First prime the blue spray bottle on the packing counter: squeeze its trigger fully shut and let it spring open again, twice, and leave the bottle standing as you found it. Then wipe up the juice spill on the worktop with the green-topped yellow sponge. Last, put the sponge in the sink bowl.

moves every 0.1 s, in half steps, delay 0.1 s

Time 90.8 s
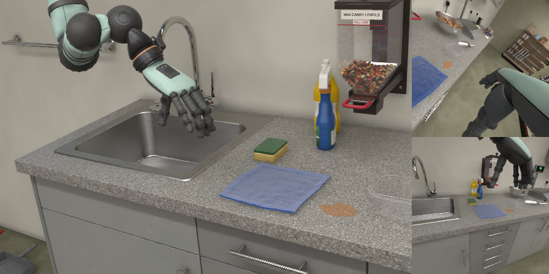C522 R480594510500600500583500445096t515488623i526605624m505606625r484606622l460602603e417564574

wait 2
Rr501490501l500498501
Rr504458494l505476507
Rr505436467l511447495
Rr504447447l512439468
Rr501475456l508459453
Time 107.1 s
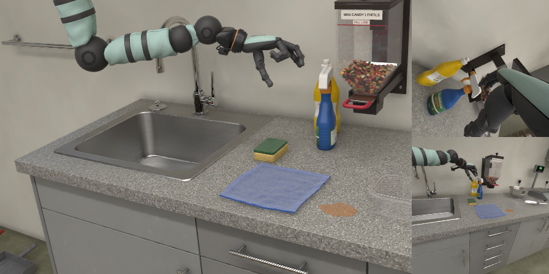C522 R544598606545584469589461524086t515497624i525597625m505597625r489540566l473538559e415576618

R486486491525522509500
R486486491527522508500
R486488491527522508500
R484490489527524508500
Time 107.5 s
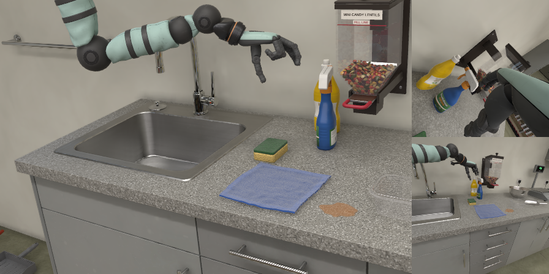C522 R541596604536591479593464504086t515497624i525597625m505597625r489540566l473538559e416576618

R486488491527524508500
R486488491525522505500
R486488489525524505500
R486490489525524505500
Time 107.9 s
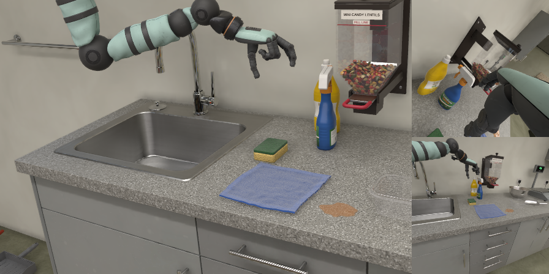C522 R536593602528596494593471477086t515497624i525597625m505597625r489540566l473538559e418576618

R487490491526524503500
R484490489526524503500
R484490489526522503500
R486492491526522503500
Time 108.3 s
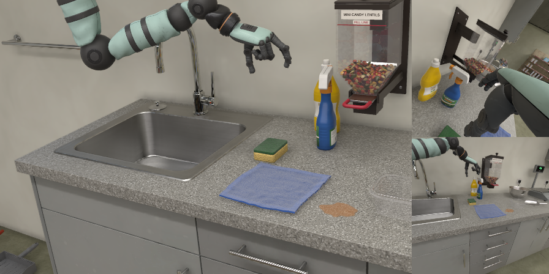C522 R533591601526596509588481456086t515497624i525597625m505597625r489540566l473538559e419575617

R487494491522520504500
R493494494514514503500
R496496497508508502500
hold
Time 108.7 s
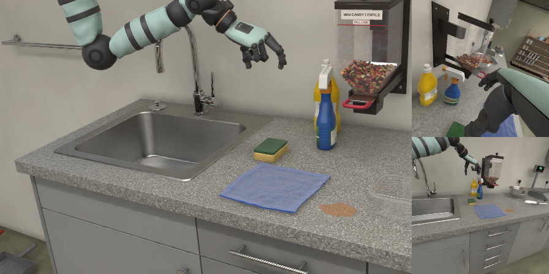C522 R531589600526595519582489443086t515497624i525597625m505597625r489540566l473538559e420575617

R500500498
hold
hold
R500502500
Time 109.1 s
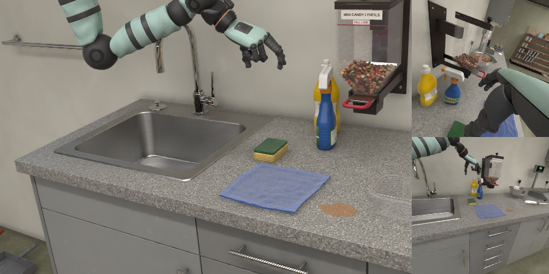C522 R531589600525595520581490442086t515497624i525597625m505597625r489540566l473538559e420575617

R500510500e496510499
R500522500e498522500
R500532500e500534500
R500540500e498540500
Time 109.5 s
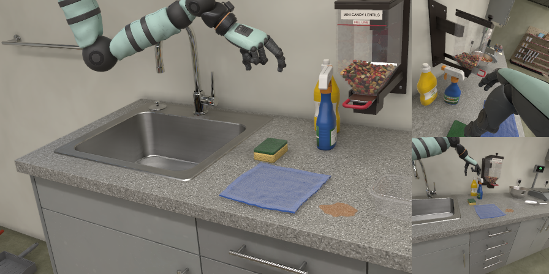C522 R531592600525595520581490442086t515497624i525597625m505597625r489540566l473538559e420577617

R500548500e492542498
R500548500e492540498
R500542500e496540499
R500540500e498540500
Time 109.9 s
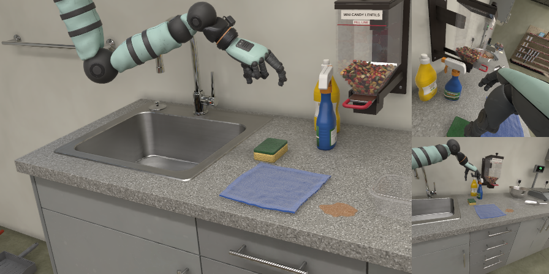C522 R531603600525595520581490442086t515497624i525597625m505597625r489540566l473538559e419588617

R500536500e500540500
R500538500e498540500
R500538500e498540500
R498540500500500500500e498540500
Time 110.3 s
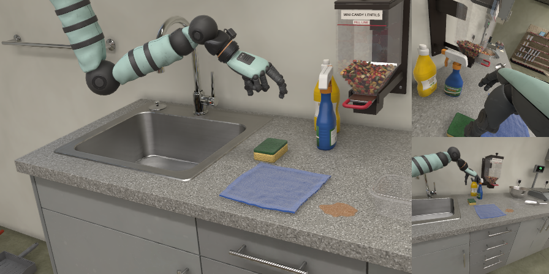C522 R531612600525595520581490442086t515497624i525597625m505597625r489540566l473538559e419597617

R500538500e500540500
R500540500e500540500
R500540500e500540500
R500540500e500540500
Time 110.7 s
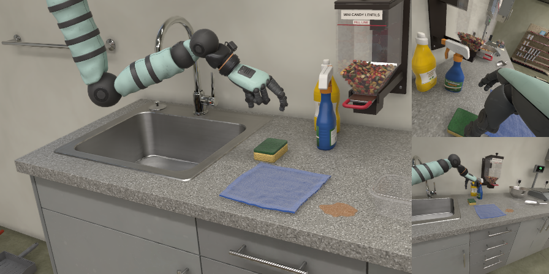C522 R531620599526595520581490442086t515497624i525597625m505597625r489540566l473538559e419606617

R500540500e500540500
R500538500e500540500
R500538500e500540500
R500540500e500540500
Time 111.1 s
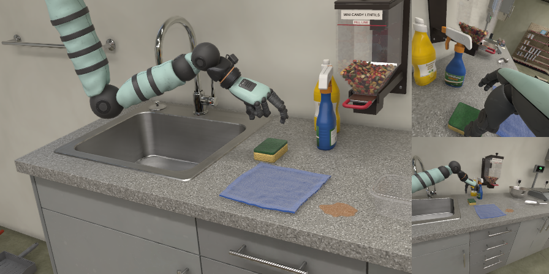C522 R531629599526595520581490442086t515497624i525597625m505597625r489540566l473538559e419614617

R500540500e500540500
R500538500e502540500
R500530500e506540501
R500520500e508532502
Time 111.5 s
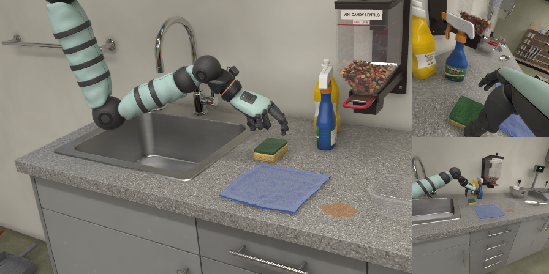C522 R531638599525595520581490442086t515497624i525597625m505597625r489540566l473538559e420623617

hold
hold
hold
hold
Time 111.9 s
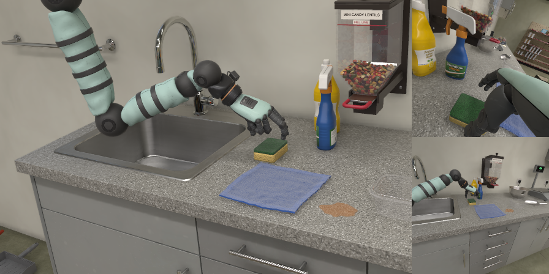C522 R531639599526595520581490442086t515497624i525597625m505597625r489540566l473538559e420625617

R500502500
hold
Rt500499500i500501500
Rt500497500i500503500m500502500r500499509l500499503
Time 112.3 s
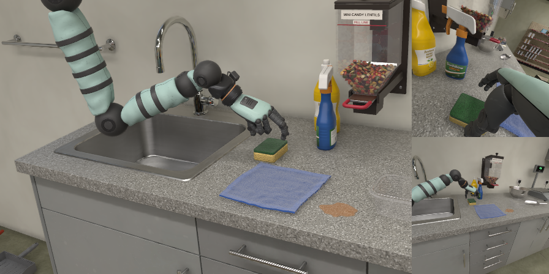C522 R531639599526595520581490442086t515497624i525597625m505597625r489540566l473538559e420625617

Rt500494500i500505500m500506500r500505532l501498521
Rt500493499m500508500r498536553l497519544
Rt500494499i500505499m500507500r495562546l490554544
Rr495561523l487562524
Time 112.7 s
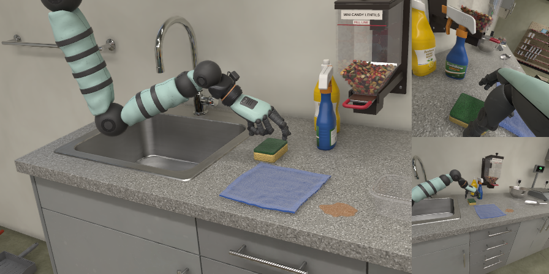C522 R531639599526595520581490442096t515490624i526603625m505604625r488555611l473542593e420625617

Rr497532503l491543502
Rr499514498l496519494
Rt500501500i500499500m500499500r500501499l500502499
R504512503t500504501i500496501m500495500r500497500
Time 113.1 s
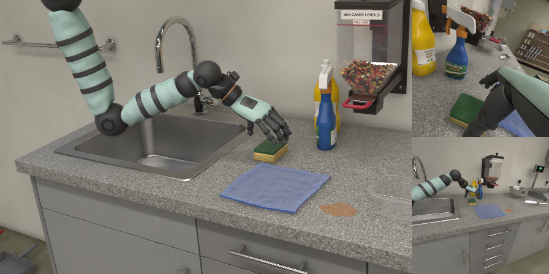C522 R531639599526595520581490442096t515487623i526606624m505606625r484602622l461597606e420625617

R507524506t500506501i500495501l500499501
R507536507t500507501i499493501m500495500r500495500
R508542510t500504501i500496500m500499500l500500501
R509542508t500506501i500497500m500498500
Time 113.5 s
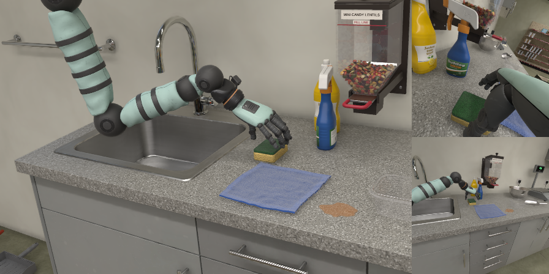C522 R532644600526595520581490442092t515493624i525600626m505601625r485599622l461597606e419625617

R509534508t500501500i500501500m500499500l500501499
R505520503i500499500l500501500
R502508502500498498500t500505500i500496500m500498500l500501500
Rt500499500i500499500
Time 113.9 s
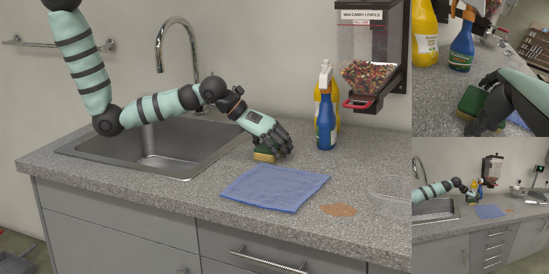C522 R534651602525595520581490442087t515497624i525598626m505600625r485597622l462595607e418626617

R498500500500500500500t500501500i500500499m500499500r500499500
Rt500502500i500498500m500496500r500495500l501497501
Rt500507500i499493500m500493500r501492500l501495502
Rt500510500i499490500m500490500r501490500l501493502
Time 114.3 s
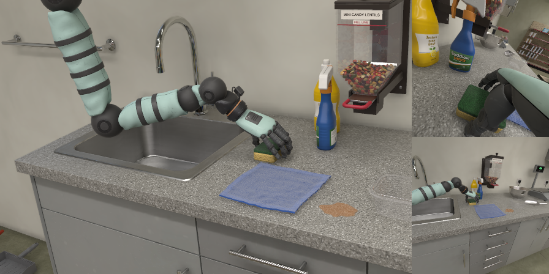C522 R533651602526595520581490443083t515498625i525595625m505598625r485596622l462594607e417626617

Rt500511500i499489500m500489500r501489500l502493501
Rt500510500i499489500m500489500r501489500l502491500
Rt500510500i499490500m500489500r501490500l502491500
Rt500509500i500495500m500495500r500495500l501496500
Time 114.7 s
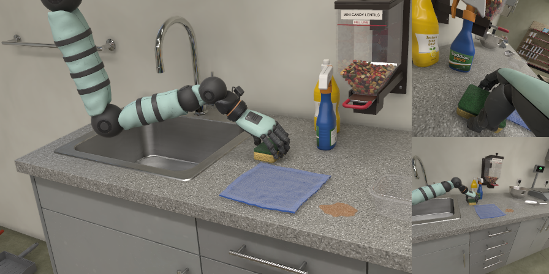C522 R533651602526595520581490443059t515509625i524582625m505584625r486582622l465582609e417626617

Rt500498500i500495500m500495500r500495500l501496500
Rt500500499i500498500m500499500r500495500l501496500
Rt500507499i500495499m500497499
Rt500516499i500493499m500497499
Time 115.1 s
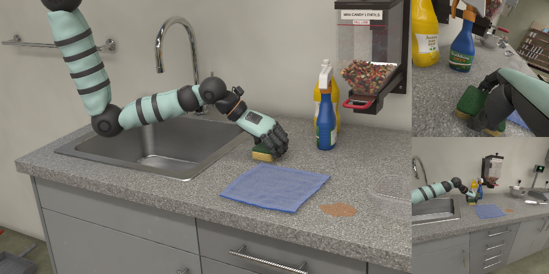C522 R533651602526595520581490443057t515507625i523579626m505579625r487577622l466577609e417626617

Rt500518499i499492499m500496499r500497500l500498500
R500488498t500516499i499492500m500496500r500496500l501497500
R503472496500498498500t500514498i499492499m500494499r500495500l501495500
R508454483t500513498i499492499m500494500r501494500l501495500
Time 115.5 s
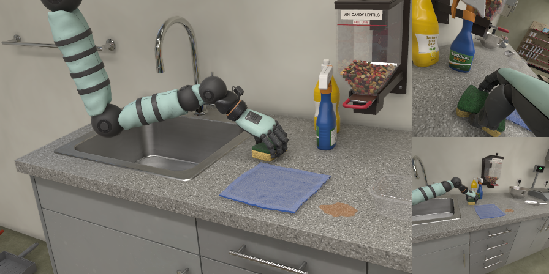C522 R533649602526594520581490443044t516517624i523574625m505577625r487575622l466574609e418626617

R509446467t500511498r501494499l501495500
R512454464t500507499i500495500l501496500
R511474467500502502500t499505500r500495499l501496500
R506488479t499504500i500497500
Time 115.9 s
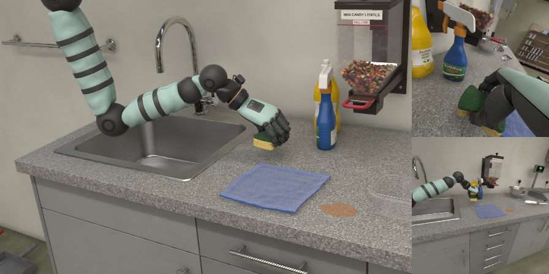C522 R535640596527594520582489443040t516518624i523572625m505574625r487571622l467570609e422625615

Rt499504500
Ri500498500r500497500
Rt500505500
Rt500505500r500497500
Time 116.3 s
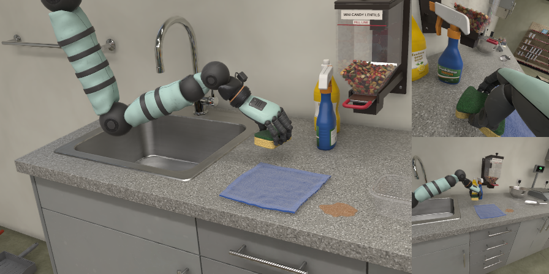C522 R536639594526595520581490443043t516514625i523572626m505573625r487569622l467569610e424624614

R504502491500502500500i500498499
R509502477500506500500t499506499
R515504454502512500500t499506499m500499500l500498500
R520506435502516498500i500498500
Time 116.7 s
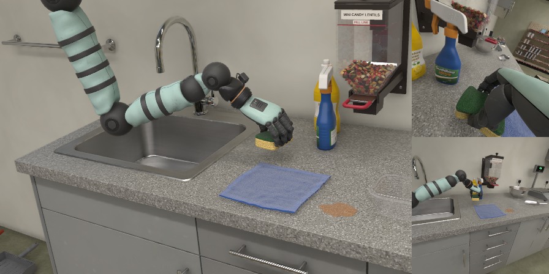C522 R537639591526595519580490441046t516512625i523573625m505573625r487568622l467568610e425624614

R525506419502518498500
R528508412502520500500t499508500i500497500m500498500
R531506408502522500500
R531506408502522500500
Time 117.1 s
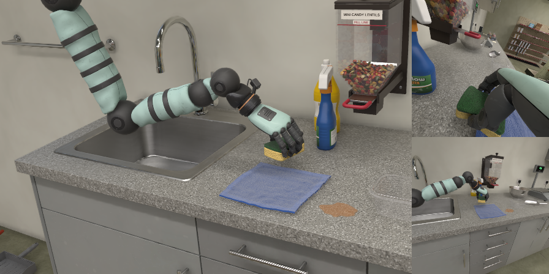C522 R543641572529594517570491429047t516511625i523573626m505573625r487568622l468568610e435620607

R529508408500520500500
R529508408500520500500
R529508410502520502500t499507500
R531506410500518502500i500498500m500499500
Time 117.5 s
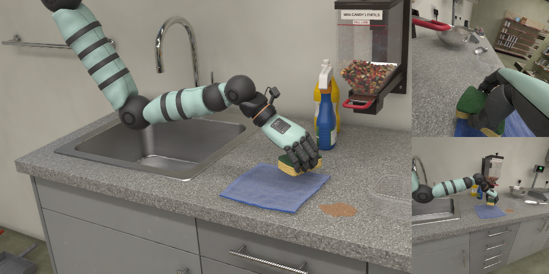C522 R549642554531594514560492420046t516512625i523573626m505573626r487568622l468568610e442616602

R531506410498518502500
R529508410498518502500t499507499
R527506416498516502500
R526506422496512499500
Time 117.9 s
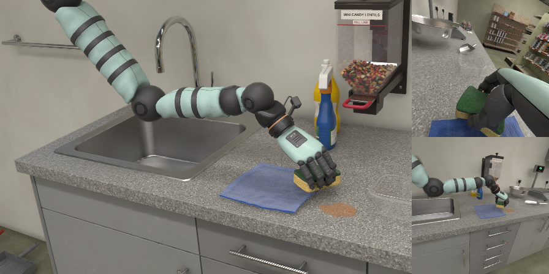C522 R557644532531594510547493412047t516511625i523573626m505573626r487568622l468568610e456604590

R520506443494508499500
R512502462494506499500
R506502483
hold
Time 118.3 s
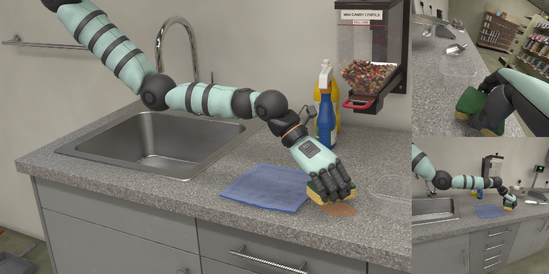C522 R561645520532595505542490410047t516511625i523573626m505573626r487568622l468568610e461598586

R500500500
hold
hold
R500510500
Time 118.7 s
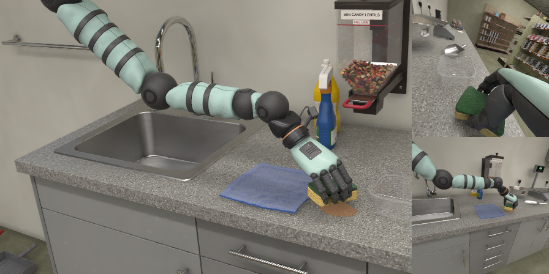C522 R561645520532595504542490410047t516511625i523573626m505573626r487568622l468568610e461598586

R500524500
R496532501
R489530502
R481522492
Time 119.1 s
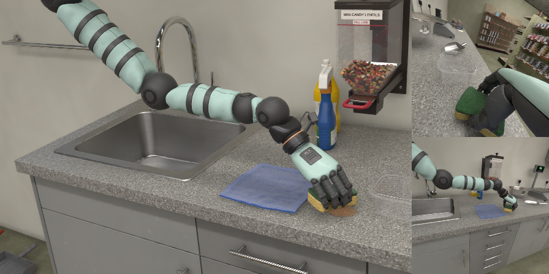C522 R561649520532595504542490410047t516511625i523573626m505573626r487568622l468568610e461598586

R478508479
R486504469
R501504465
R519500467
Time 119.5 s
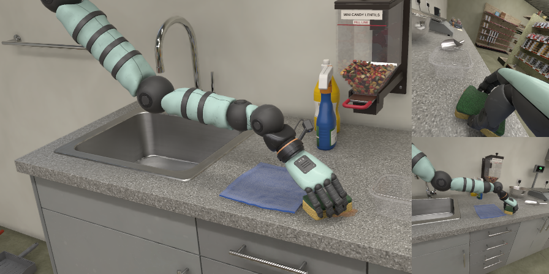C522 R557652515532594504542490410047t516511625i523573626m505573626r487568622l468568610e460597582

R531500478
R531500500
R522500523
R505504538
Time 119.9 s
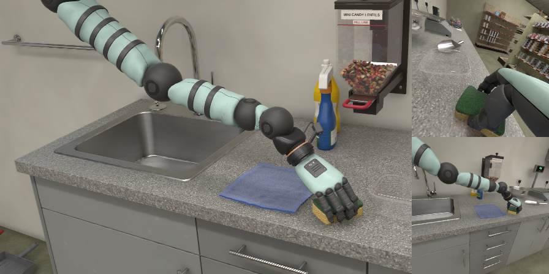C522 R562652512532594504542490410047t516511624i523573626m505573626r487568622l468568610e465589579

R490502539
R474502529
R466502516
R471502492
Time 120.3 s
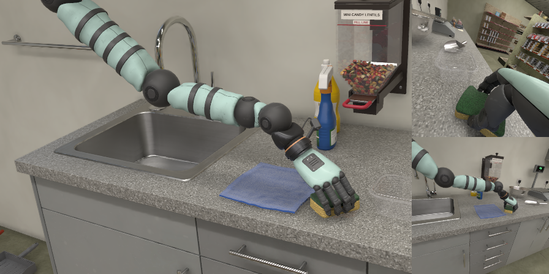C522 R561652519532594504542490410047t516511624i523573626m505573626r487568622l468568610e462597585

R482502470
R500502461
R515502464
R529500479
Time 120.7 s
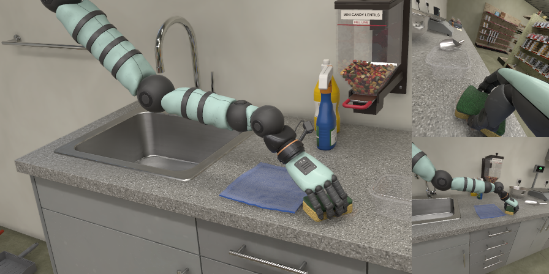C522 R557652515532595504542490410047t516511624i523573626m505572626r487568622l468568610e459597583

R534500495
R525500517
R509500535
R490502539
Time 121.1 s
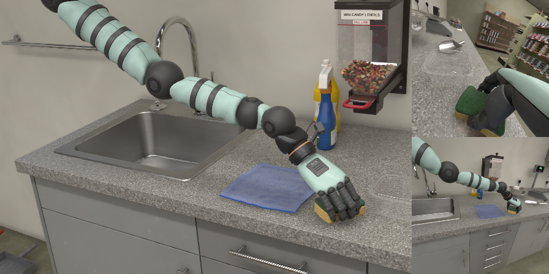C522 R564652514532595505542490410047t515511624i523573626m505573626r487568622l468568610e465591581

R481498535
R475484534
R472468535500500502500
R464464548
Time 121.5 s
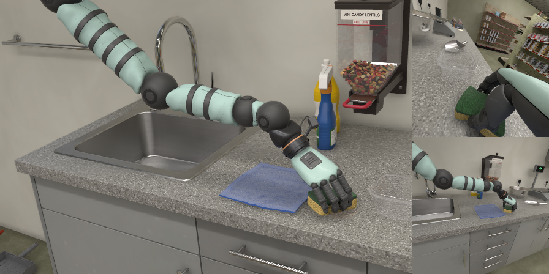C522 R559649522532595504542490410047t515511624i523573626m505573626r487568622l468568610e459601588

R452472566498500502500
R439482579
R438482583500498502500
R439482579500496500500
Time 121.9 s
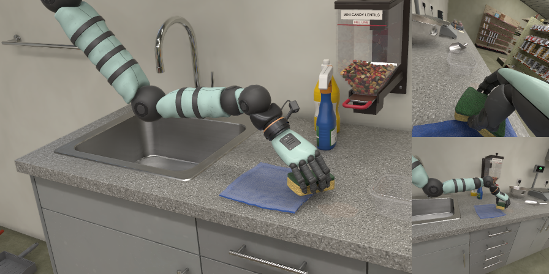C522 R548643537531595503542489410047t515511624i523573626m505573626r487568622l468568610e448613600

R442482574502494498500
R453486558
R472490539502496500500
R488494520
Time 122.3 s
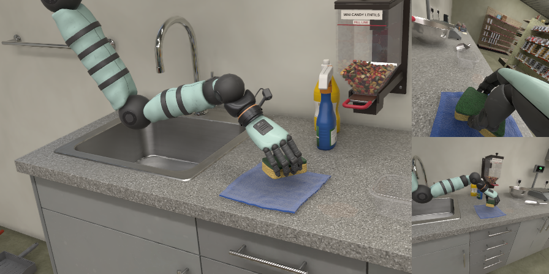C522 R536640551532594505545489411047t515511624i523573626m505573626r487568622l468568610e439618607

hold
R500500500
hold
hold
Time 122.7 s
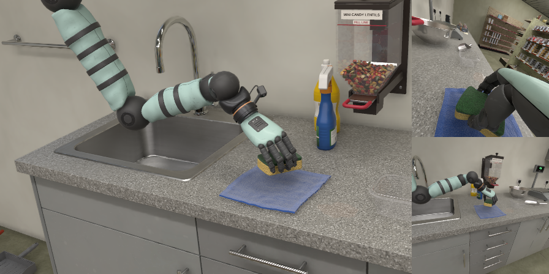C522 R535640553532595506545490412047t515511624i523573626m505573626r487568622l468568610e439619608

B496500500
B488500500
B479500500
B469500500
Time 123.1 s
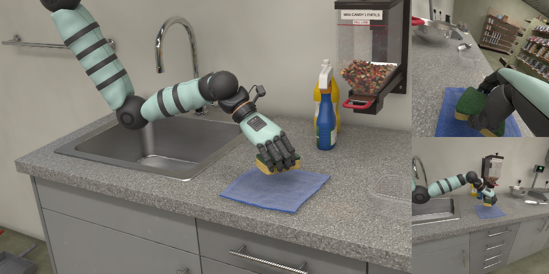C522 R533639555532595506546490412047t515511624i523573626m505573626r487568622l468568610e435618610

B460500500
B453500500
B447500500
B441500501
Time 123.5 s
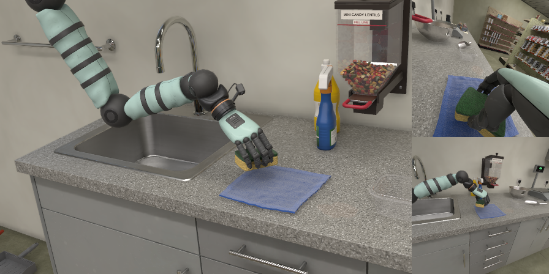C522 R517640565532595506546490412047t515511624i523573626m505573626r487568622l468568610e418618621

B437500501
B434500500
B432500500
B432500500
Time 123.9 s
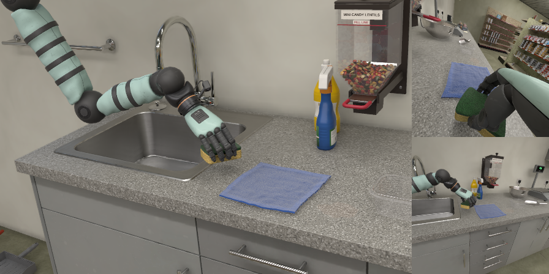C522 R497640578532595506546490412047t515511624i523573626m505573626r487568622l468568610e400618633

B434500500
B437500500
B441500501
B447500501
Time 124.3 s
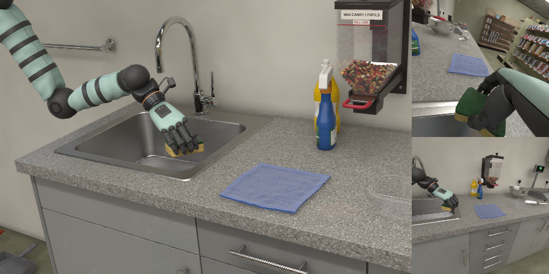C522 R470640597532595506546490412047t515511624i523573626m505573626r487568622l468568610e370619653

B454500500
B461500500
B469500500
B478500500
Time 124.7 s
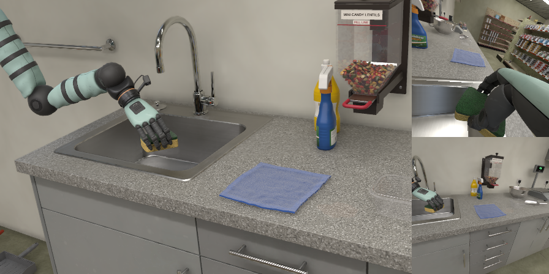C522 R455640607532595506546490412047t515511624i523573626m505573626r487568622l468568610e358619661

B488500500
hold
hold
hold
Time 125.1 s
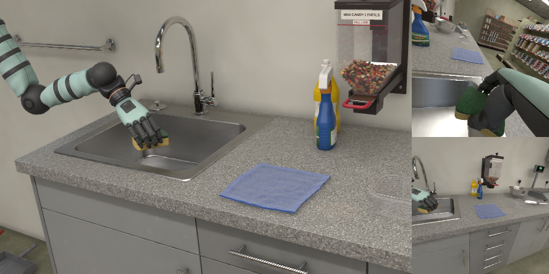C522 R449640610532595506546490412047t515511624i523573626m505573626r487568622l468568610e353619664

hold
hold
R505502507500494500500
R509502516500488500500
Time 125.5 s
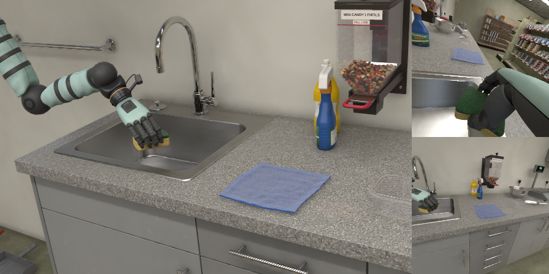C522 R450640610532595506546490412047t515511624i523573626m505573626r487568622l468568610e353619664

R515504528500482500500
R523506537500476500500
R524508544500472500500
R526510544500472500500
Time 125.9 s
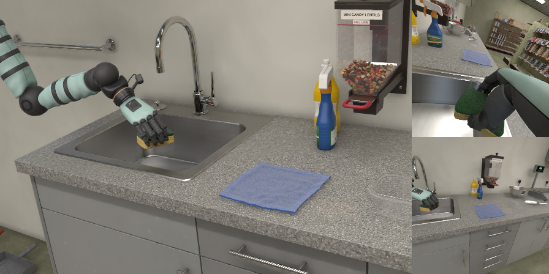C522 R453641616530595510557490419047t515511624i523573626m505573626r487568622l468568610e350620664

R528516544500472502500
R528530544502472502500
R520556543502476502500
R508580538504482501500
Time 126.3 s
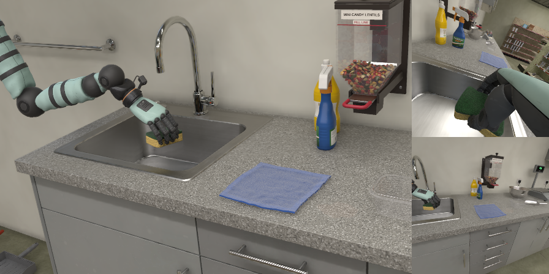C522 R459645626526595515573491432047t515511624i523573626m505573626r487568622l468568610e349620663

R498594528504488501500
R491600514
R492602511
R492600509
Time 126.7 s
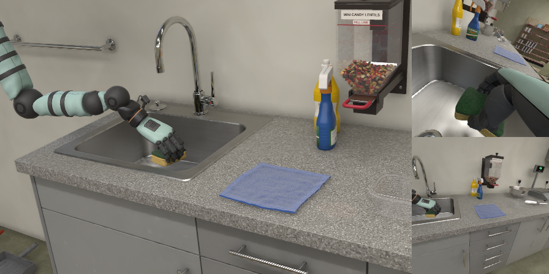C522 R459667632523595519579493440047t515511624i523573626m505573626r487568622l468568610e345621664

R493592507498500498500
R493582507
R495564505
R500546502
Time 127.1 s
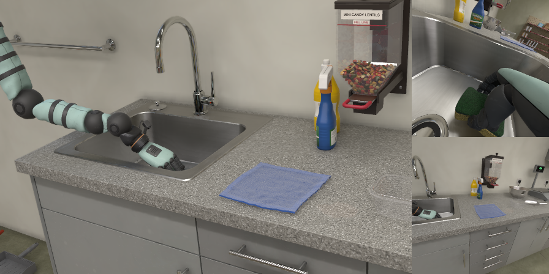C522 R457687634524595519579492440047t515511624i523573626m505573626r487568622l468568610e346621664

R500534500
R498526500500502500500
R500514498
hold
